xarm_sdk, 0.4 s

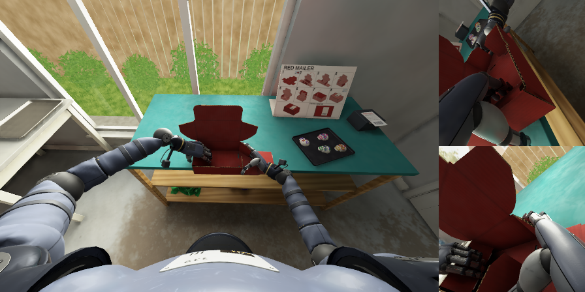R 509 -92 848, 0 100 -10, 100 0 2, 96, tips 15 -36 106, 21 129 107, 4 130 108, -13 131 104, -29 119 89. L 502 102 832, 14 -6 -99, 2 100 -6, 82, tips 15 -3 126, 21 -100 126, 4 -98 125, -12 -96 122, -28 -96 107. Base. Head 0 53. Camera 119 1 1449, 61 0 -79, 0 -100 0
right.set_servo_cartesian([509.0, -92.0, 848.5, 169.9, -84.3, 100.0])
right.set_gripper_position(850)
right.move_thumb(15.4, -36.1, 106.2)
right.move_index(21.1, 129.5, 107.2)
right.move_middle(4.0, 130.1, 108.3)
right.move_ring(-12.7, 130.9, 104.3)
right.move_little(-28.6, 119.2, 89.0)
left.set_servo_cartesian([501.7, 101.6, 832.1, -176.5, 8.2, 179.6])
left.set_gripper_position(722)
left.move_thumb(15.2, -2.6, 126.1)
left.move_index(20.7, -99.7, 126.1)
left.move_middle(3.8, -98.5, 125.3)
left.move_ring(-12.5, -95.7, 121.8)
left.move_little(-27.7, -95.9, 106.6)
base.move(0.0, 0.0, 0.0)
head.move(0.0, 52.8)

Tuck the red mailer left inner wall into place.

right.set_servo_cartesian([506.0, -89.0, 831.2, 264.1, -87.4, 6.4])
right.move_thumb(15.4, -35.6, 106.7)
right.move_index(21.7, 129.5, 107.1)
right.move_middle(4.1, 129.9, 108.6)
right.move_ring(-12.7, 130.7, 104.4)
right.move_little(-32.0, 119.5, 89.0)
left.set_servo_cartesian([502.3, 107.1, 823.9, -179.4, 6.3, 179.5])
left.set_gripper_position(696)
left.move_thumb(15.2, -4.6, 126.1)
left.move_index(20.8, -96.8, 126.2)
left.move_middle(3.9, -97.5, 125.5)
left.move_ring(-12.5, -96.3, 121.8)
left.move_little(-27.9, -97.0, 106.6)
